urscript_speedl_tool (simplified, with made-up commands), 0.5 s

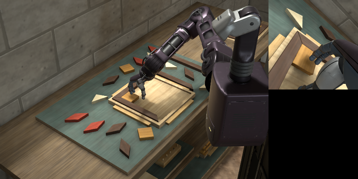R 4 1028 1354, 6 100 -6, -68 8 73, 53, tips 13 6 105, 20 71 106, 5 72 105, -8 34 55, -18 33 50. Base. Camera 1924, -1 60 80, 100 1 0

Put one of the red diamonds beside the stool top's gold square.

speedl(in_tool([-0.016, 0.211, -0.032, -0.05, 0.07, 0.87]), a=5)
rq_move(102)
set_thumb([0.000, 0.002, 0.000])
set_index([0.000, 0.000, 0.000])
set_middle([0.002, 0.000, 0.000])
set_ring([0.000, 0.000, 0.000])
set_little([0.002, 0.000, 0.000])
set_base([0.000, 0.000, 0.000])
